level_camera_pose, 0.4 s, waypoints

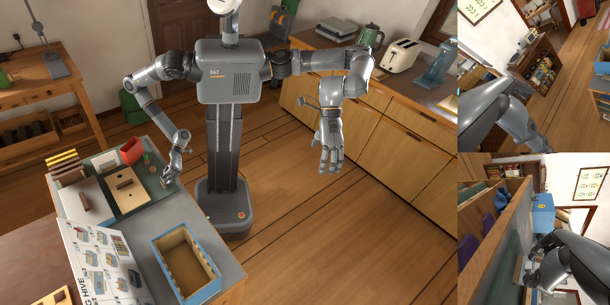R -265 1038 799, -64 61 -46, 43 -21 -88, 15, tips 17 25 123, 25 68 125, 6 44 75, -13 40 67. L 320 644 599, 0 100 0, -9 0 100, 96, tips 17 13 122, 29 -106 123, 6 -107 125, -18 -107 121. Base. Camera 1088, 3 73 69, 100 -3 0
R434760450436561454543479412015t500500500i500500500m500500500r500500500 L580661400500600500491500600096t500500500i500500500m500500500r500500500 B500500500

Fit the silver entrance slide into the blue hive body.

R434760450436562454543479412009t500505500i500494500r500501500
